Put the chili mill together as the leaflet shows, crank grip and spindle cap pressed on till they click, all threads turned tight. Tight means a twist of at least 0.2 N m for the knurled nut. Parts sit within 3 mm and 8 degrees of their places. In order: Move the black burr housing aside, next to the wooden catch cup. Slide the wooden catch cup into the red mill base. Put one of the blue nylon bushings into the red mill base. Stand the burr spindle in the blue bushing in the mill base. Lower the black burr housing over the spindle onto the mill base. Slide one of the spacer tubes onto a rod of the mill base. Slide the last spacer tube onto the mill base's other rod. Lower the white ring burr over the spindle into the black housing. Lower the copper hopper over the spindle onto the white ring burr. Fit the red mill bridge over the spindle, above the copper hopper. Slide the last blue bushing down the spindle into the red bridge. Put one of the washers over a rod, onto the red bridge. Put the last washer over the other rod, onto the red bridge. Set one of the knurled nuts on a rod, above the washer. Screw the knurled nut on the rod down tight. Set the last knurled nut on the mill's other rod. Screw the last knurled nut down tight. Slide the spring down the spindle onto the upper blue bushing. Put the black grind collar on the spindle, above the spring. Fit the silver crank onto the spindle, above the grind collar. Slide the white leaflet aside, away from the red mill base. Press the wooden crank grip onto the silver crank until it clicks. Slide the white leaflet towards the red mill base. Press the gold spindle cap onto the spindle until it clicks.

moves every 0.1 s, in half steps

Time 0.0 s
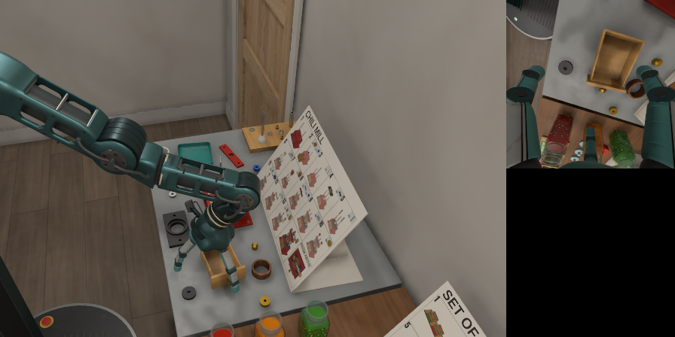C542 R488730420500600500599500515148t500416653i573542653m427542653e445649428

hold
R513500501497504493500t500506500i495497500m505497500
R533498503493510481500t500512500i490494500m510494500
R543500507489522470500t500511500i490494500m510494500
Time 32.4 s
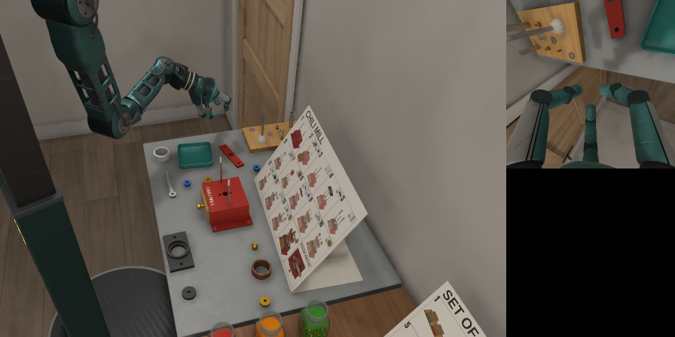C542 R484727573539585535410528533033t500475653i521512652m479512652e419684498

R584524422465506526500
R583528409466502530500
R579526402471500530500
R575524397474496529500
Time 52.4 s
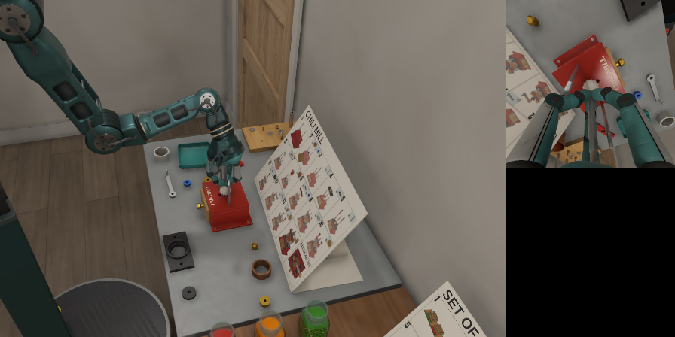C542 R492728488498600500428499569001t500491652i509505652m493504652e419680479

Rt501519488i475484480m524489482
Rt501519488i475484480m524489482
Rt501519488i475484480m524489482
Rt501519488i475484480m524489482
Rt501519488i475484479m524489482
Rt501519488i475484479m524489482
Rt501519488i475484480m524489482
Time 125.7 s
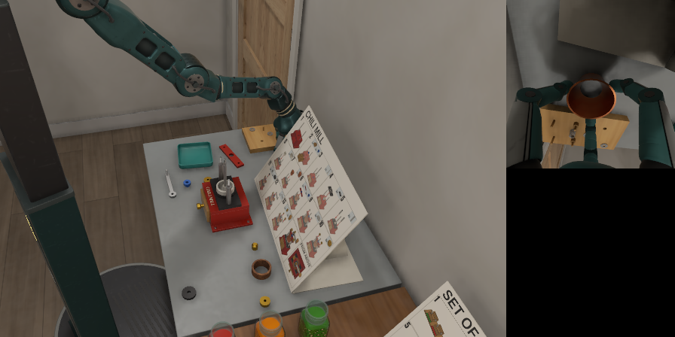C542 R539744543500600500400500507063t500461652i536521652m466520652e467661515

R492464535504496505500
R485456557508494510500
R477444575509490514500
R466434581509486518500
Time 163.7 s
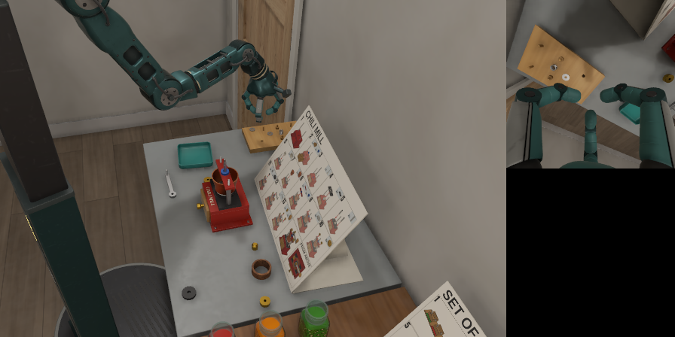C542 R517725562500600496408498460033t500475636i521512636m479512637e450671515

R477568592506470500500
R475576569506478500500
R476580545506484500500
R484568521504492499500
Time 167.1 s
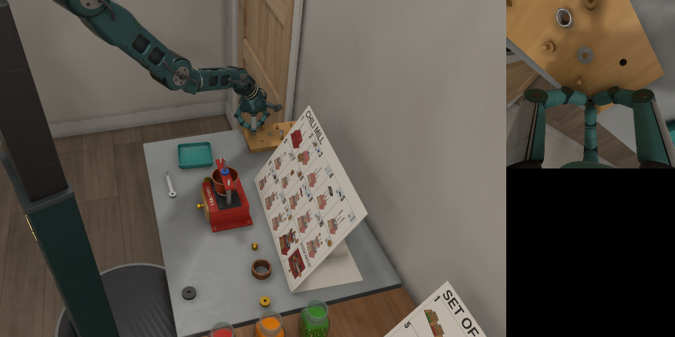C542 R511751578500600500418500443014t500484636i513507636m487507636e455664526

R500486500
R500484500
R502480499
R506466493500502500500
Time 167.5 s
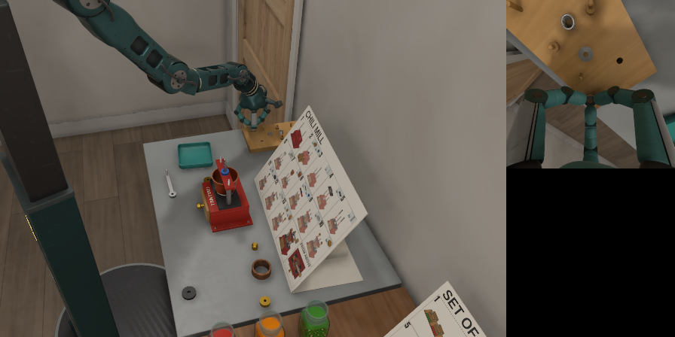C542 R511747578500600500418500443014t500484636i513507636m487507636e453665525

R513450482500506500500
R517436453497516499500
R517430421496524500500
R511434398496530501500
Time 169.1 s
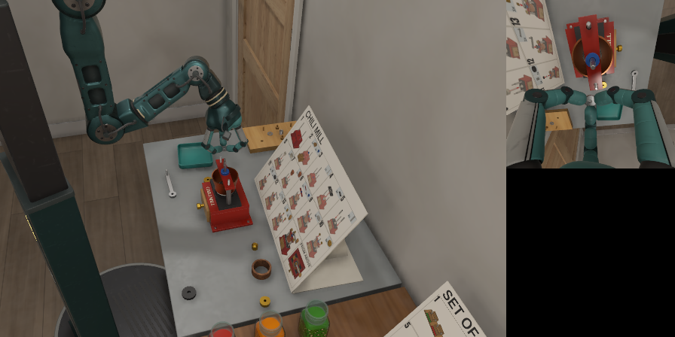C542 R489711500500600501408500539014t500484636i513507636m487507636e417681489

R484534485
R499526496
hold
hold
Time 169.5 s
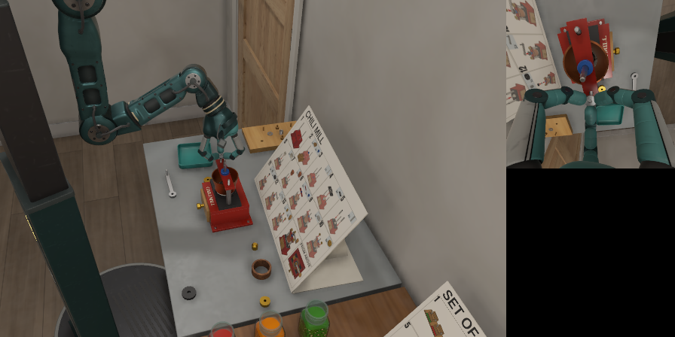C542 R489715499500600500408500540014t500484636i513507636m487507636e413680488

hold
hold
hold
hold
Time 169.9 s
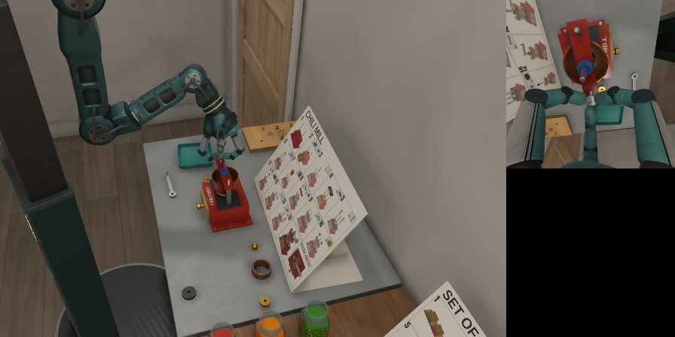C542 R489715499500600500408500540014t500484636i513507636m487507636e413680488

R498502501
R496504501
R498506501501500502500
R500508500
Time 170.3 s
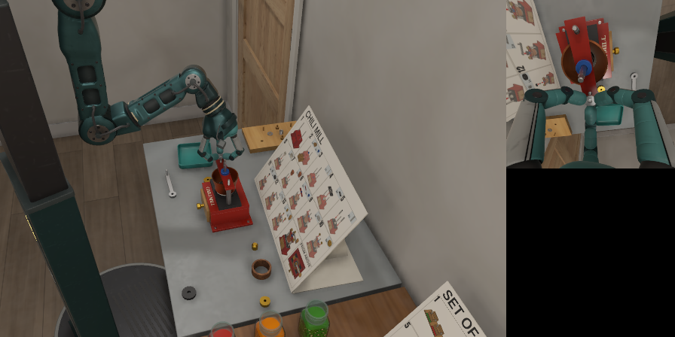C542 R488716499500600500408499540014t500484636i513507636m487507636e413680488

R500508500
R500508500
R500506500
hold
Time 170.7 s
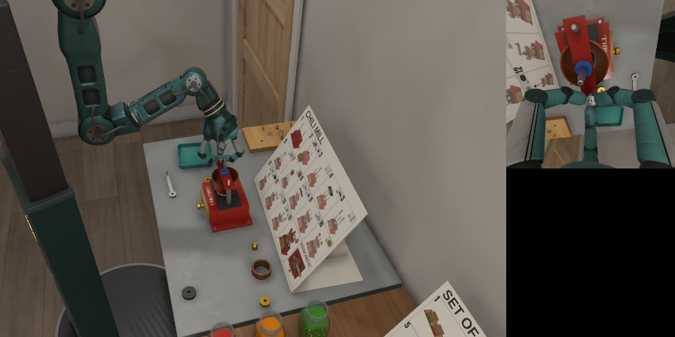C542 R488717499499600500408499540014t500484636i513507636m487507636e412680488

hold
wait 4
R500506500
R500512500
R500516500
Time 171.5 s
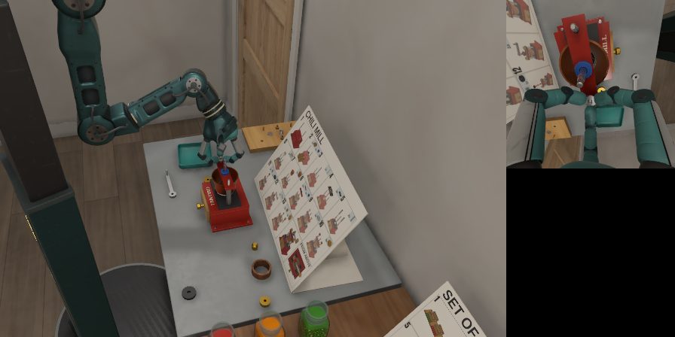C542 R488719499499600500408499540014t500484636i513507636m487507636e412680488

R500516500
hold
hold
hold
Rt500501500i498498499m502498499
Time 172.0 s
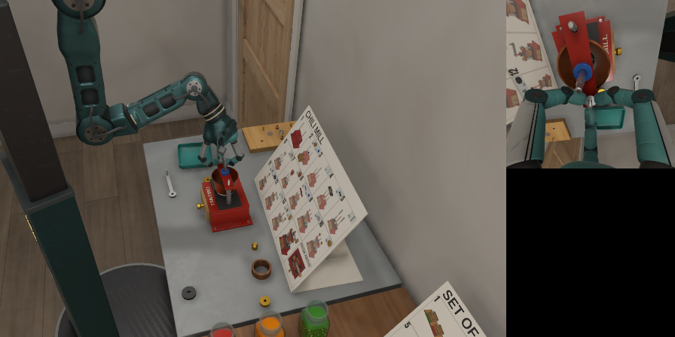C542 R488721499499600500408499540014t500484636i513507636m487507636e411680488

Rt500500499i499500500m501500500
Rt500499500i501501500m499501500
Rt500498500i502501500m498501500
Rt500497500i503502500m497502500
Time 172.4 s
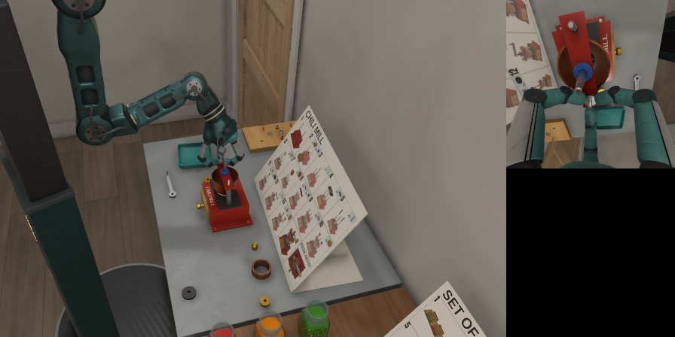C542 R488721499499600500408499540017t500483636i514508636m486508636e411680488

Rt500495500i505503500m495503500
Ri505503500
Rm497502500
hold
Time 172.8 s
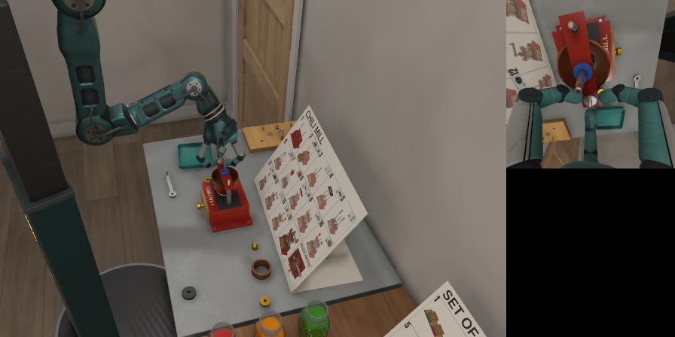C542 R488721499499600500408499540027t500478636i519511636m481511636e411680488

hold
R500490500
R500474500
R504460505
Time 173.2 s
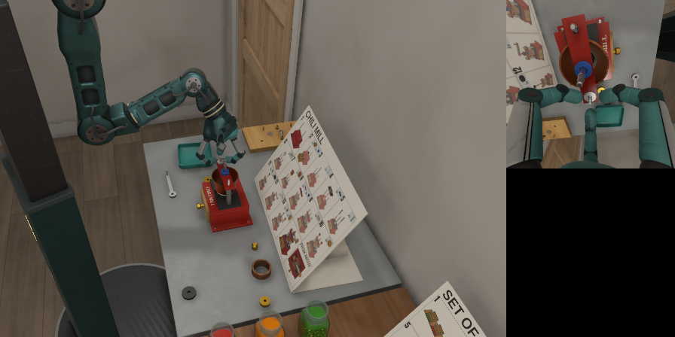C542 R488717499500600500408499540028t500478636i519511636m481511636e412680488

R512456510500502500500
R529464527501506504500
R552480553503510507500
R569494577505514507500
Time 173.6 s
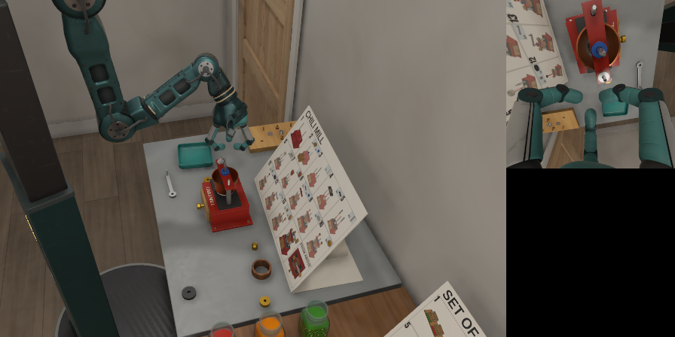C542 R496711507497600502411496545028t500478636i519511636m481511636e424680492

R572502590505516507500
R567502594502516506500
R562498598501518504500
R555494601501518502500
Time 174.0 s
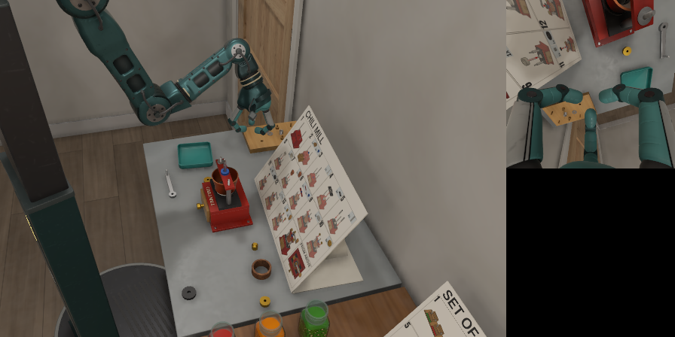C542 R510711528493600504418492556028t500478636i519511636m481511636e444676503

R550492605501516502500
R543490603500516500500
R535488600499516498500
R525494583499512498500
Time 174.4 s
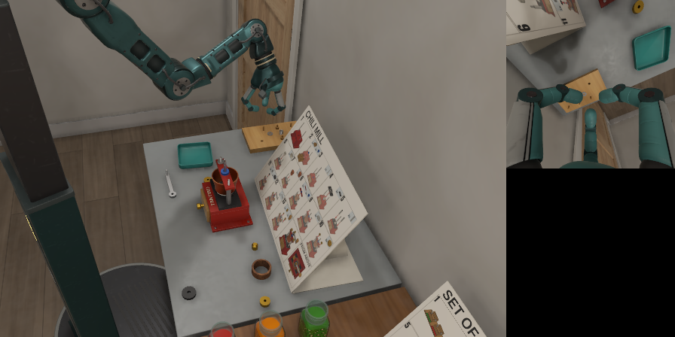C542 R519709550493600504425493565028t500478636i519511636m481511636e457666518

R513504557499508498500
R506510532499504498500
hold
hold
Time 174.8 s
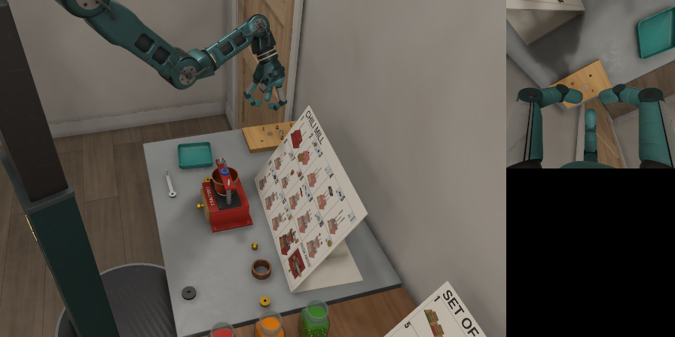C542 R520710556494600503426494567028t500478636i519511636m481511636e460661524

hold
R500500500
R500504500
R500512500e500512500
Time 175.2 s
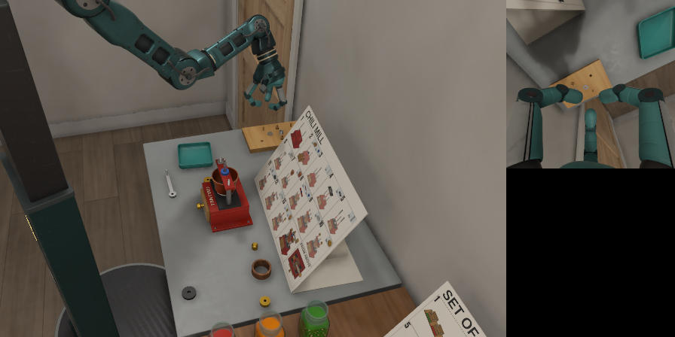C542 R520711556494600503426494567028t500478636i519511636m481511636e460662524

R500526500e500528500
R500538500e500540500
R500548500e500544500
R500554500e497544499
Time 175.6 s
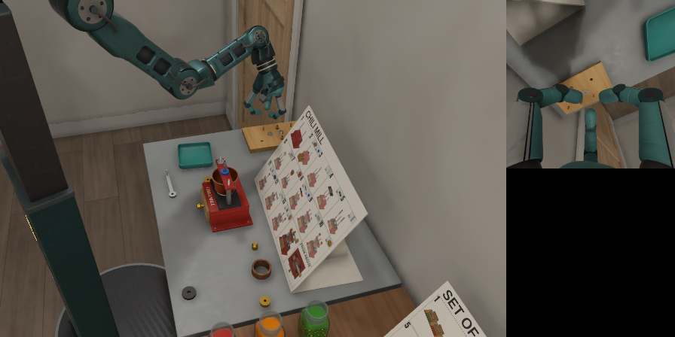C542 R520720556494600503426494567028t500478636i519511636m481511636e460669524

R500548500e500542500
R500542500e500542500
R500540500e500542500
R500540500e500542500
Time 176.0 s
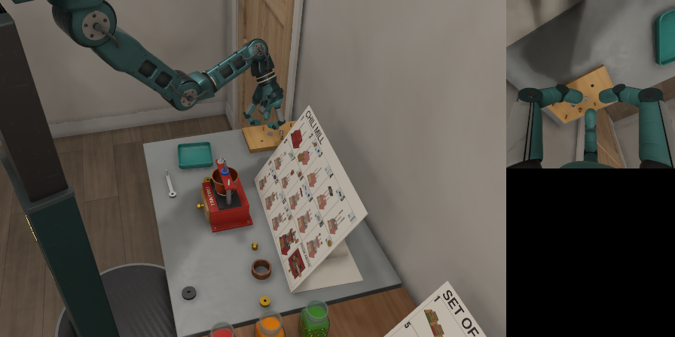C542 R520730556494600503426494567028t500478636i519511636m481511636e460678524

R500540500e500542500
R500542500e500542500
R500540500e500542500
R500540500e500542500
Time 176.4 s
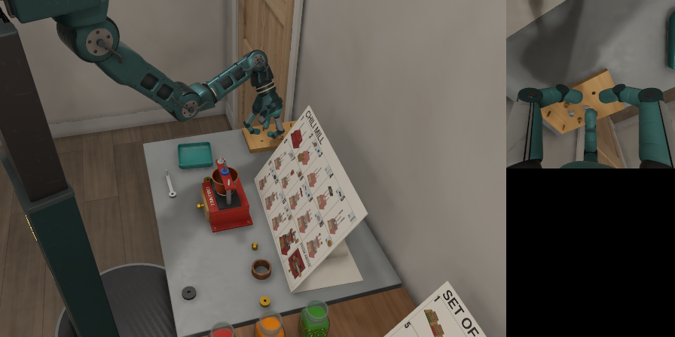C542 R520738556494600503426494567028t500478636i519511636m481511636e460687524

R500542500e500542500
R500540500e500542500
R500532500e500542500
R500518500e501532502
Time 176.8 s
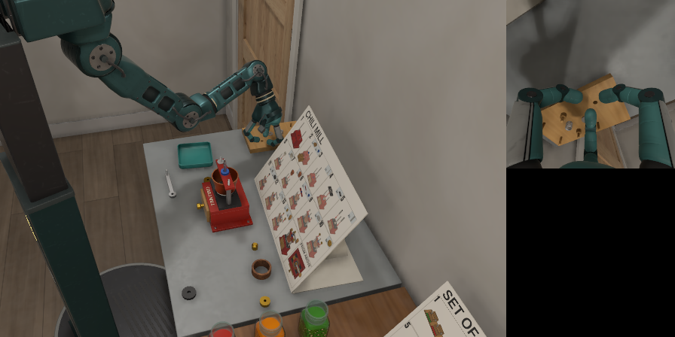C542 R520746556494600503426494567028t500478636i519511636m481511636e460696524

hold
hold
hold
hold
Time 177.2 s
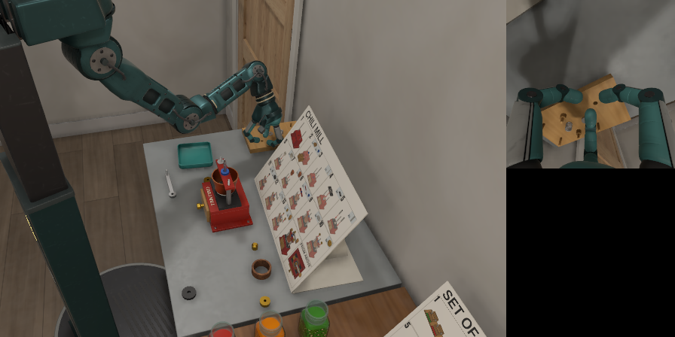C542 R520746556494600503426494567028t500478636i519511636m481511636e460698524

R510496526499508498500
R521490556497514497500
R525490574495516493500
R521498573495516493500
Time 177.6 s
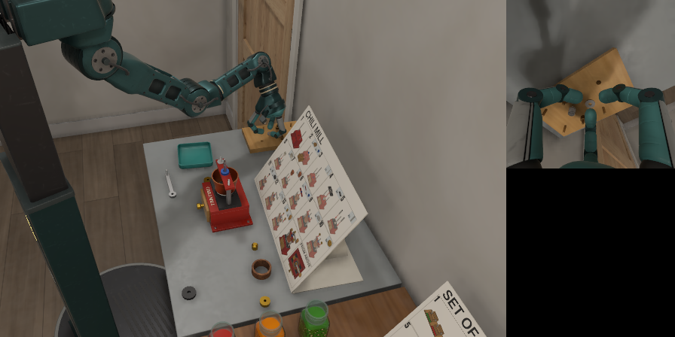C542 R524745568498600501433497574028t500478636i519511636m481511636e465689533

R511508552496512495500
R503516526499506496500
R499514509
hold
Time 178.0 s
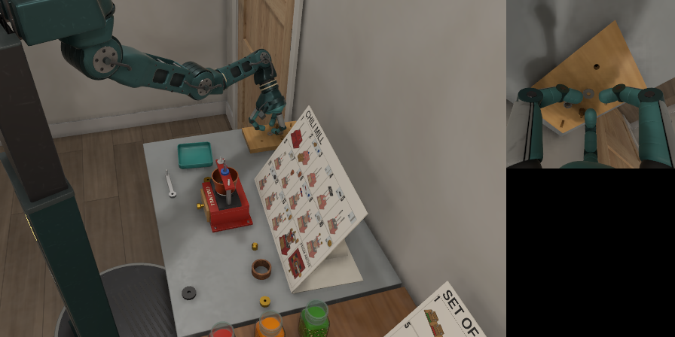C542 R525747573500600500436500577028t500478636i519511636m481511636e468680540

hold
R502502499
hold
hold
hold
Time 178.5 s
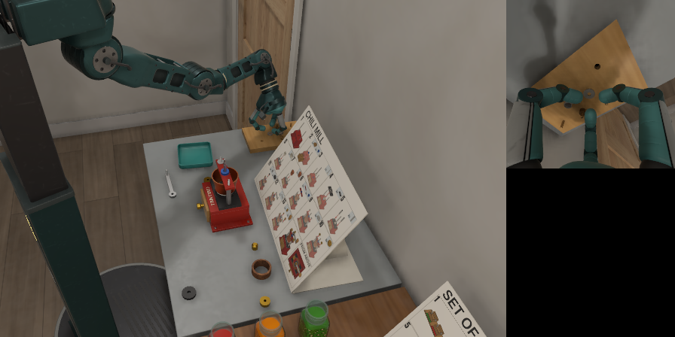C542 R526747573500600500436500577028t500478636i519511636m481511636e468680540

R499512498t500499500i501500500m499501500
R499524496
R499526498t500499501
R500520500
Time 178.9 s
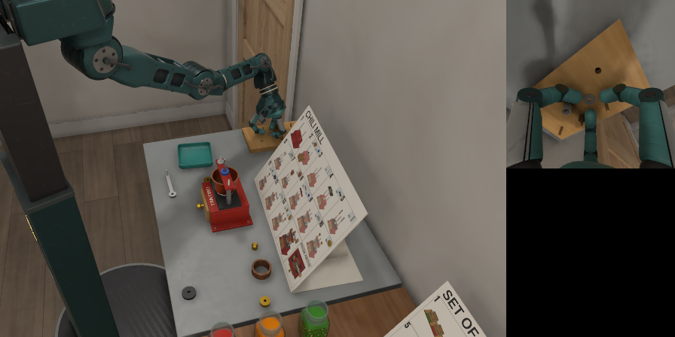C542 R525751573500600500436500577029t500477636i520512636m480511636e469680540

R500512500
hold
hold
Rt500503500i498499500m502499500
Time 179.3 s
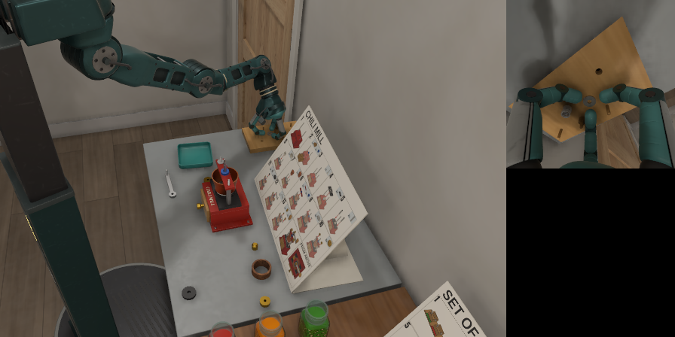C542 R526752573500600500436500577029t500477636i520512636m480511636e469679541

Rt500505500i496498500m504498500
hold
Rt500503501i496498501m504498501
Rt500503501i496498501m504498501
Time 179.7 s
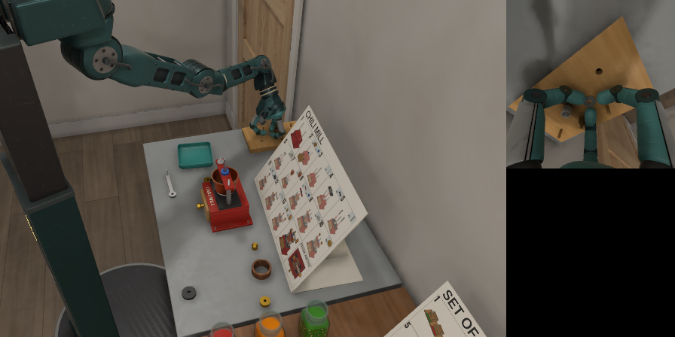C542 R526752573500600500436500577019t500483636i516509636m484509636e469679541

Rt500503500i496498500m504498500
Rt500504500i496498500m504497500
Rt500504500i496498500m504498500
Rt500500499i499499499m501499499
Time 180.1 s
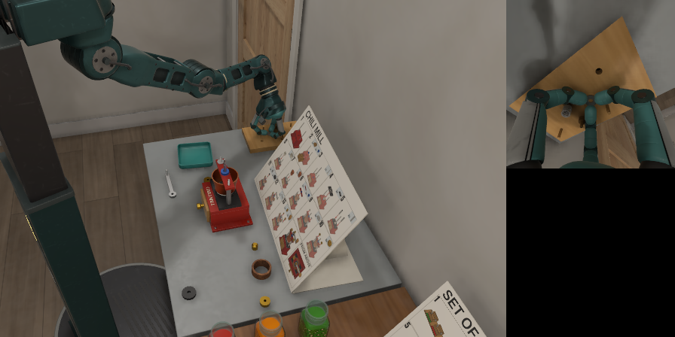C542 R526752573500600501436500577014t500485637i513508637m487508637e469679541

Rt500501498i496498497m504498497
R499506498t500502497m505497496
R499498498m504498497
R499490498
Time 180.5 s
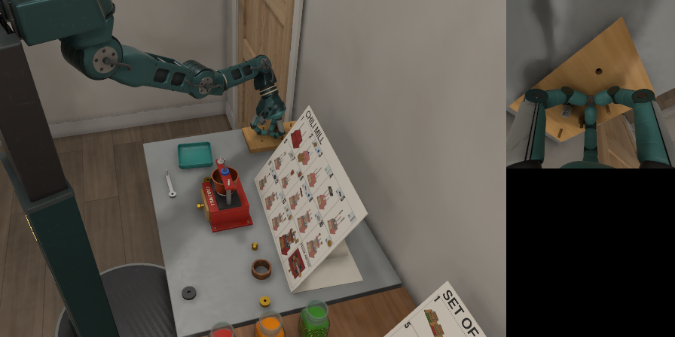C542 R525752573500600500436500577014t500484636i513508636m487507636e469679540

R500484500
R500482500t500502499
R500476500
R500474500
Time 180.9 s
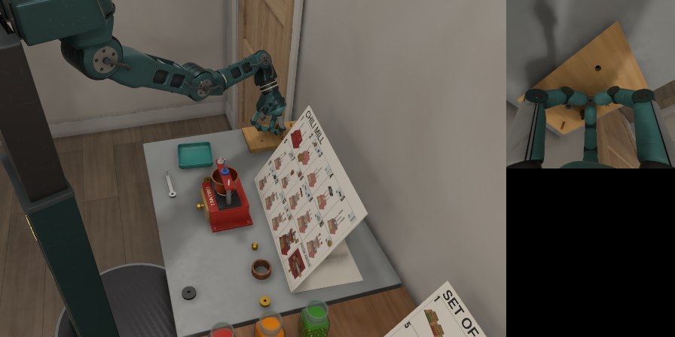C542 R526747573500600500436500577014t500484636i513508636m487507636e468681540

R500482500
hold
hold
hold
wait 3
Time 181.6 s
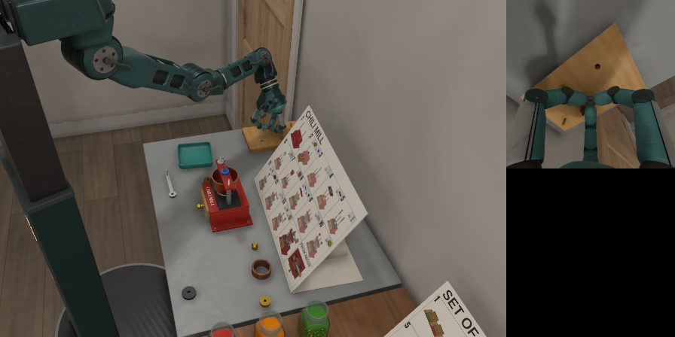C542 R526746573500600500436500577014t500484636i513507636m487507636e468681539

R500482500
R500464500
R500462500
R497472499
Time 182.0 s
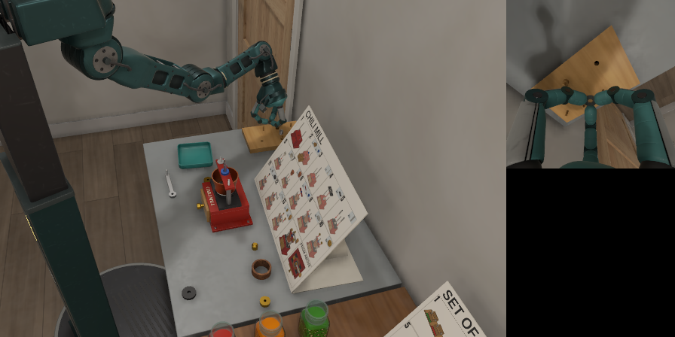C542 R525739573500600500436500577014t500484636i513508636m487507636e468682539

hold
R500496500
hold
hold
hold
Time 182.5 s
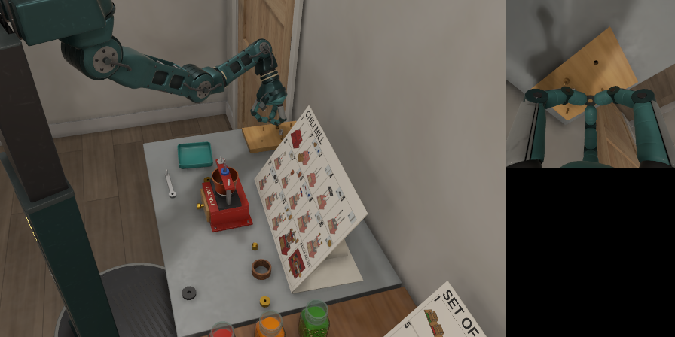C542 R525738573500600500436500577014t500484636i513508636m487507636e468682539

B494500500
B482500500
B469500500
Ri496497497m503497498 B458500500
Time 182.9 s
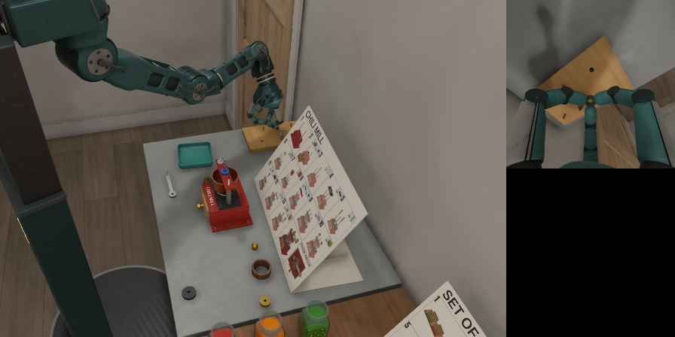C542 R521739569499600500436500577014t500484636i513508636m487507636e462682535

B449500500
B442500500
B438500500
Ri497497497m502498498 B436500499
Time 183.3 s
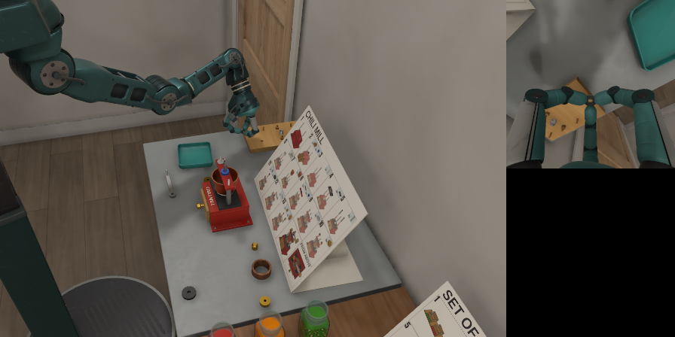C542 R500738554500600500436500577014t500484636i513508636m487507636e443682521

Ri497497498m502498499 B436500499
Ri497497498m502498499 B440500500
Ri497497498m502498499 B446500500
Ri498497498m502498499 B454500500
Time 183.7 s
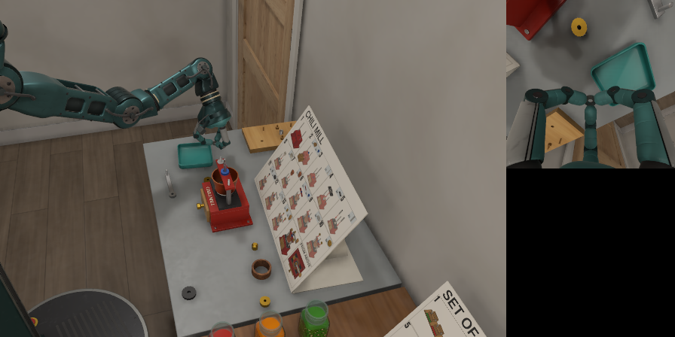C542 R479738539500600501436500577014t500484636i513508636m487507636e422682506

B464500500
B477500500
B489500500
hold
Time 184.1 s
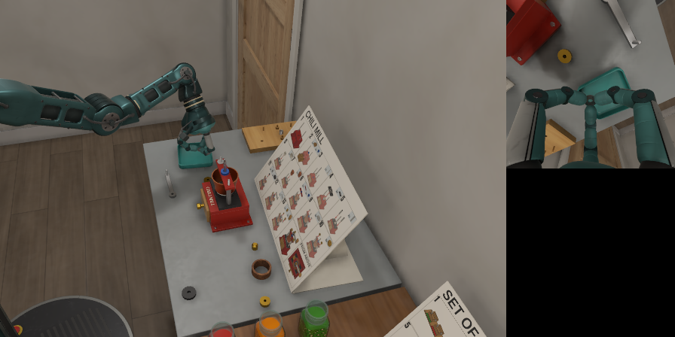C542 R470738532500600501436500577014t500484636i513508636m487507637e413682499

hold
hold
hold
hold
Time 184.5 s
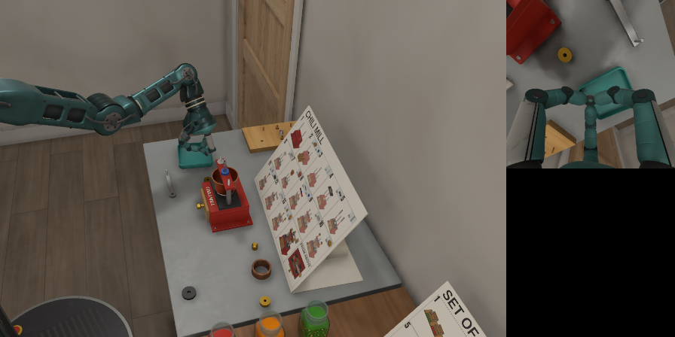C542 R471738533500600500436500577014t500484636i513508636m487507637e413682499

R503468497
R513436495
R523410483500502500500i498497498m502498498
R531400463500504500500i497497498m502498498
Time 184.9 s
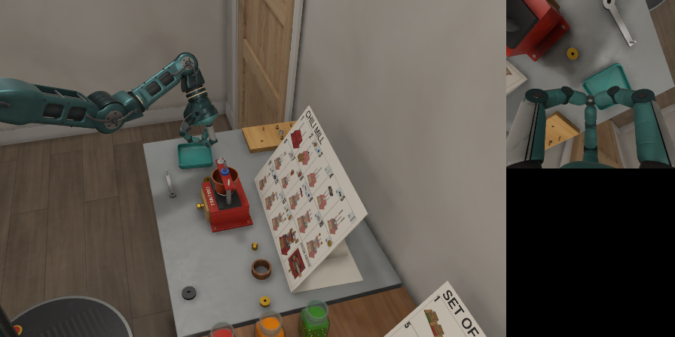C542 R473726531500600500437500577014t500484636i513508636m487507637e415680499

R539406438500506500500i497497497m502498498
R545420419501506502500i497497497m503497498
R549434407501506502500i496496497m503497498
R550448400500508500500i496496497m503497497
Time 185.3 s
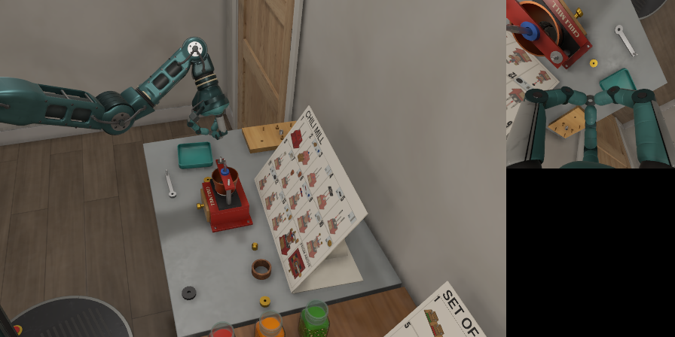C542 R482708515500600501440499580014t500484636i513508636m487507637e423676493

R547460393500508500500i496496497m503497497
R543470388498508501500i496496497m503497497
R538484385498508501500i496496497m503497498
R533502387497508499500i497496497m503497498
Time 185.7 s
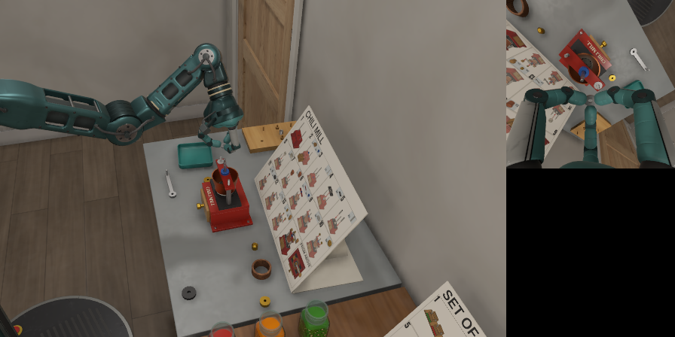C542 R492702491500600501445499584014t500484636i513508636m487507636e430676481

R522534411497506499500i497496497m503497498
R511558438499504498500i497496497m503497498
R501560470i497496497m503497498
R499546492500502500500i497496497m503497497
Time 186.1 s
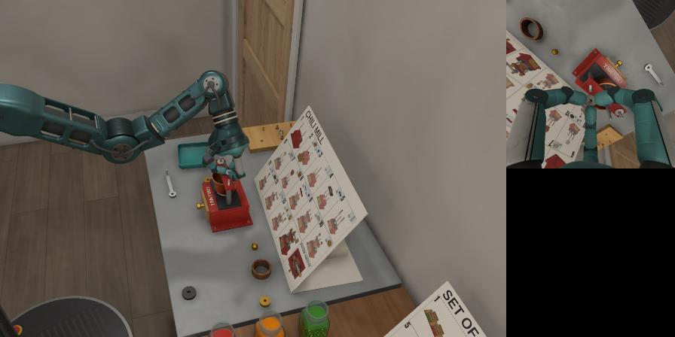C542 R495711477500600501448499585014t500484636i513508636m487507636e429682472

R498524501i497496497m503497497
R500508500i497496497m503497497
Ri497496497m503497498
Ri497496497m503497498
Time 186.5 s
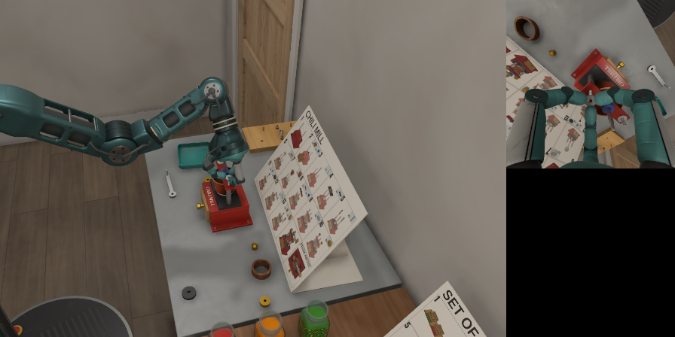C542 R495715477500600501448499586014t500484636i513508636m487507636e429683472

Ri497496497m503497498
Ri497496497m503497497
Ri497496497m503497497
Ri497496497m503497497
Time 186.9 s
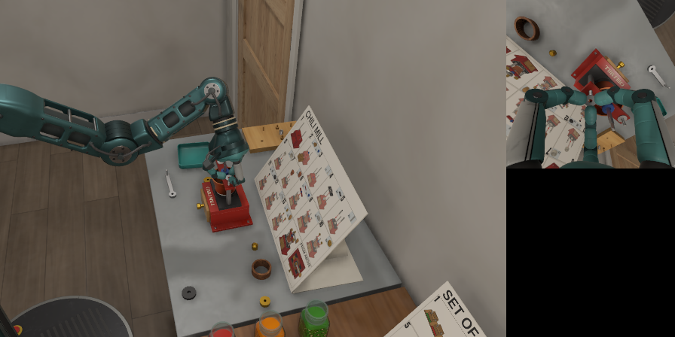C542 R495715477500600501449500586014t500484636i513508636m487507636e429683472

Ri497496497m503497498
Ri497496497m503497498
Ri497496497m503497498
R500502500i497496497m503497498
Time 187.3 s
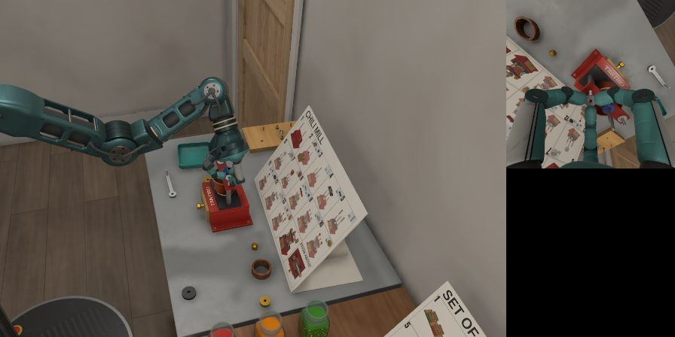C542 R495715477500600501449500586014t500484636i513508636m487507636e429683472

R498504501i497496497m503497498
R498508501498500501500t500503498i497496497m503497498
R500508500i497496497m503497497
R500508500i497496497m503497497
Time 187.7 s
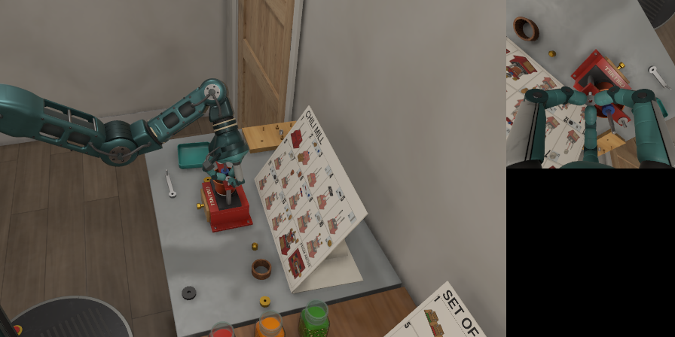C542 R495716477500600500449500586014t500484636i513508636m487507636e428683472

R500508500i497496497m503497497
Rt500502499i497496497m503497498
R500502500t500503498i497496497m503497498
Ri497496497m502497498
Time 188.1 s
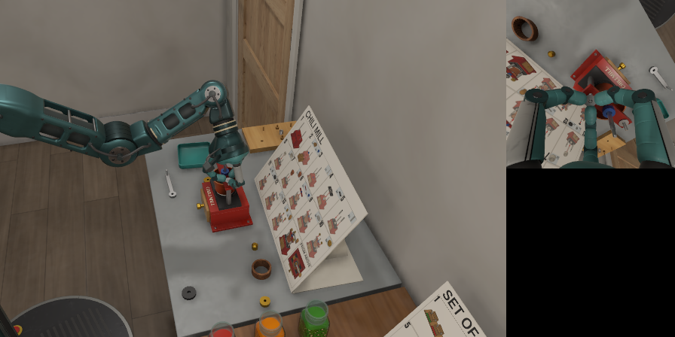C542 R495717477500600500449500586014t500484636i513508636m487507636e428684472

Ri497496497m502497498
Ri497496497m502497498
Ri497496497m502497498
Ri497496497m502497498
Ri497496497m502497498
Ri497496497m502497498
Ri497496497m502497498
Ri497496497m502497498
R500506500i497496497m502497498
R500512500i497496497m502497498
R500516500i498497498m502497499
